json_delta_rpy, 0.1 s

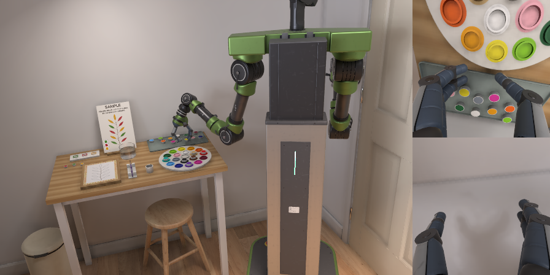R 619 -221 1156, 99 0 -13, 13 0 99, 126, tips 0 -75 146, 12 74 147, -12 74 147. L 301 636 861, 2 -5 -100, -52 86 -5, 48, tips 0 33 145, 12 -33 147, -12 -32 147. Base. Camera -1658 30 1746, 89 21 -40, 20 -98 -7

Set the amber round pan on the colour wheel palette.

{"left": {"position": {"x": 14.8, "y": 17.7, "z": 0.1}, "rotation": {"roll": 0.3, "pitch": 0.3, "yaw": 0.0}}}
